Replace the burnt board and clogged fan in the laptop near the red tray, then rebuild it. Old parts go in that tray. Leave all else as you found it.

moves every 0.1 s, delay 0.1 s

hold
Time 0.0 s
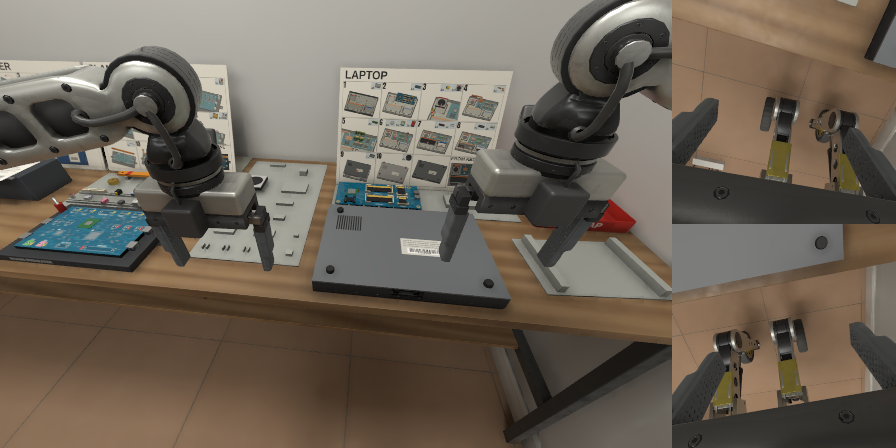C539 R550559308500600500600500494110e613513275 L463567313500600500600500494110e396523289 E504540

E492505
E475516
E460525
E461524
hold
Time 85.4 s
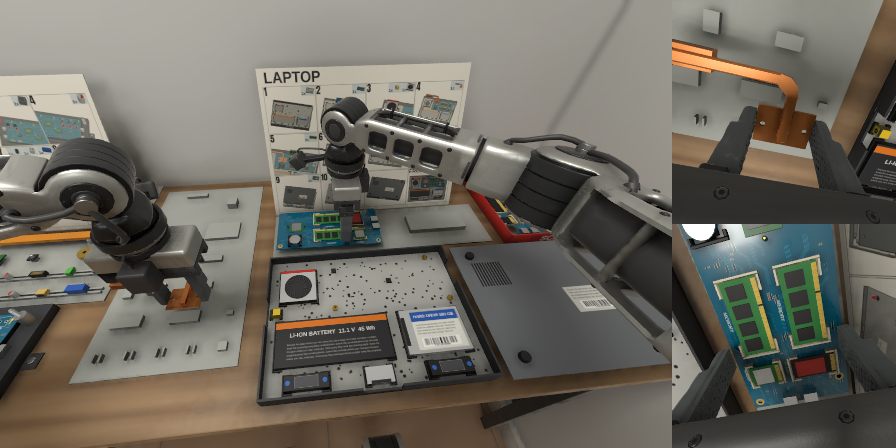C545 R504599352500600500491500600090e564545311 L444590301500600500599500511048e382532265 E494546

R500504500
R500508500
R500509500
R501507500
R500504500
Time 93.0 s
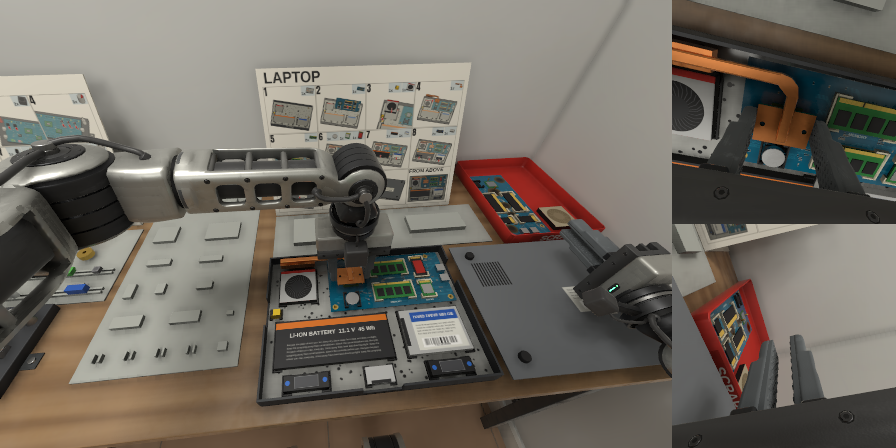C545 R600579330490500599500400500013e628538221 L507601319500600500599500510048e438539300 E494546

hold
hold
R500500500 L500504500
L500507501
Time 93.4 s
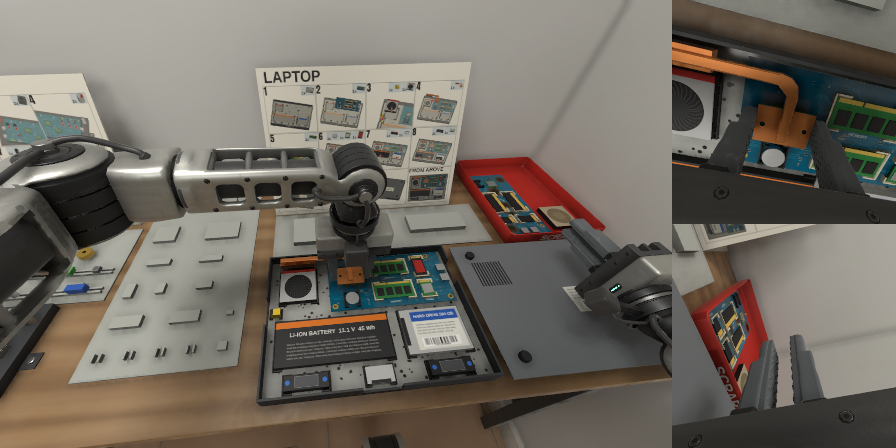C545 R600579330490500599500400500013e629537222 L507601319500600500599500510048e438539301 E494546

L501507500
L500505500
L500503500
hold
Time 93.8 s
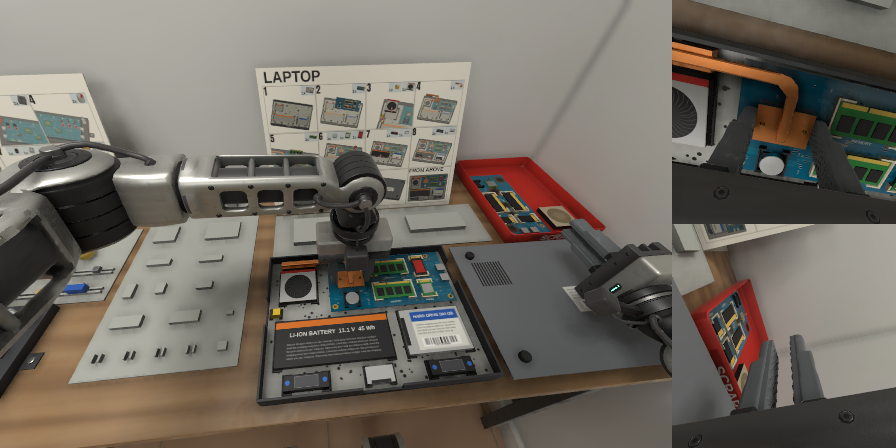C545 R600579330490500599500400500013e629537222 L507603319500600500599500510048e438540300 E494546

hold
L500500500500500500510
L500500500500500500504
hold
hold
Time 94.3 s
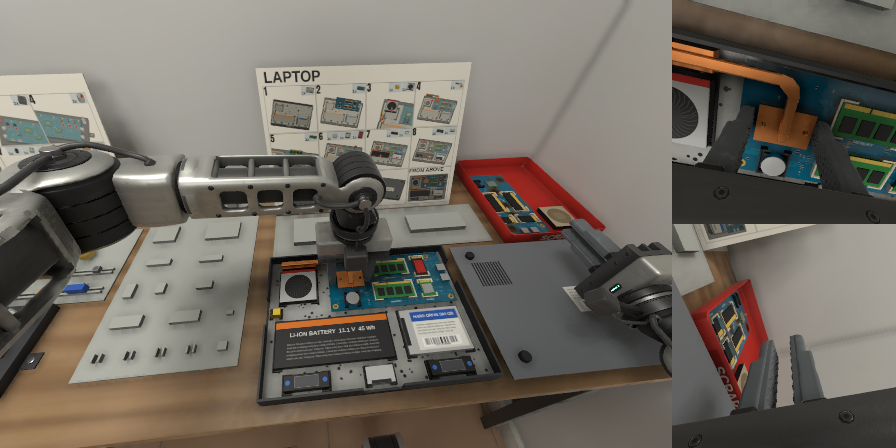C545 R600579330490500599500400500013e629537222 L507604319500600500599500510052e438540300 E494546

hold
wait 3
L500491500
L498482500500500500460
L491478500500502500460
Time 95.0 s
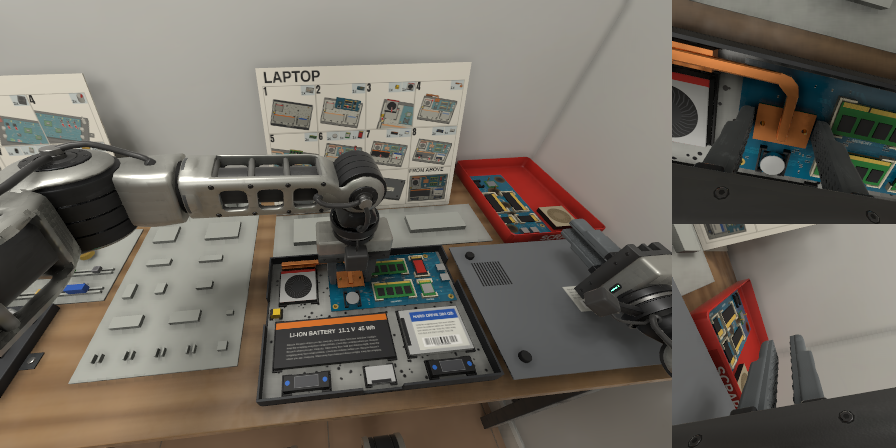C545 R600579330490500599500400500013e629537222 L507602319500600500599500510052e438540300 E494546

L481480500499504500460
L466483500499506500500
L454488500500508500500
L447490499500510500500
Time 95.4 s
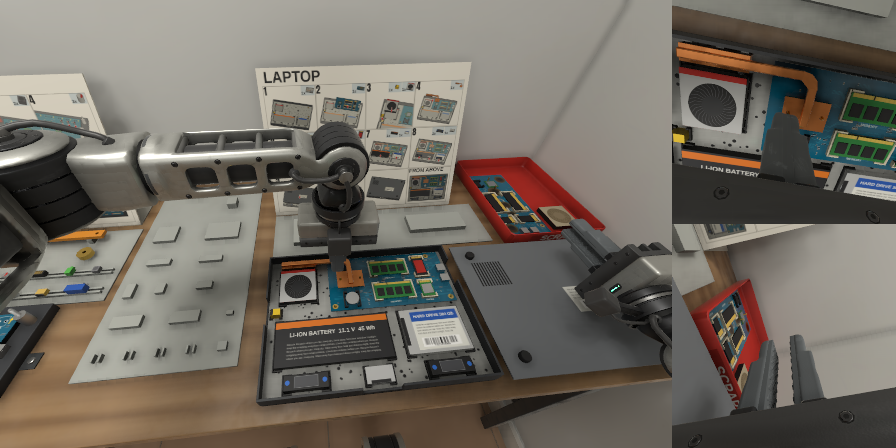C545 R600579330490500599500400500013e629537222 L499594319500600500600500505000e430535300 E494546

L445490499500511500500
L445489499500511501500
L445489500500510501500
L450490500499509500500
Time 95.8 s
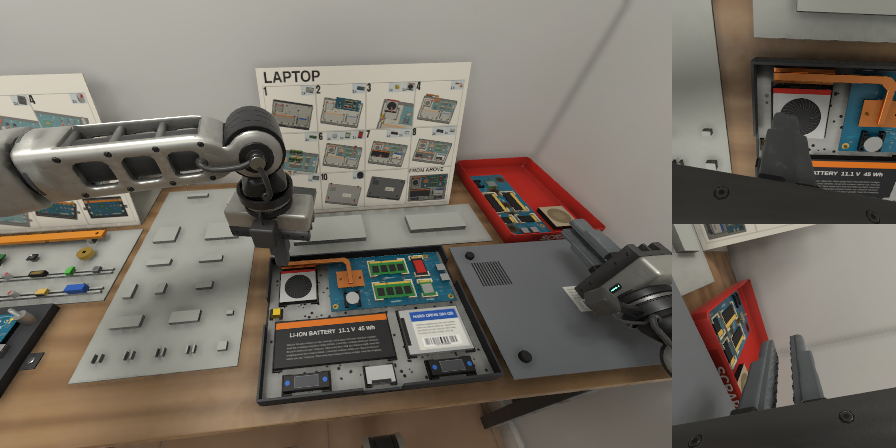C545 R600579330489500599500400500013e629537222 L476589318500600501599500489000e409532292 E494546

L456492499499508500500
L469495499500506501500
L483497500500503501500
L492498501
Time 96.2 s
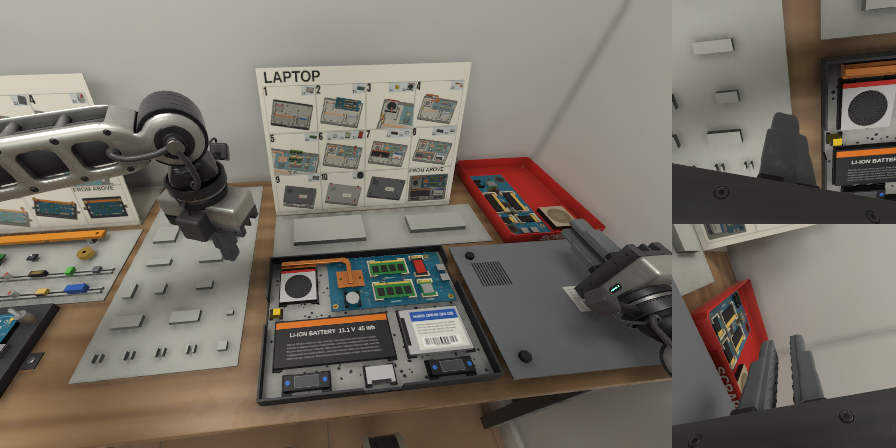C545 R601579330489500599500400500013e629537222 L457585318500600500597500477000e395530281 E494546

hold
L499500500500500500500
hold
hold
B497500500
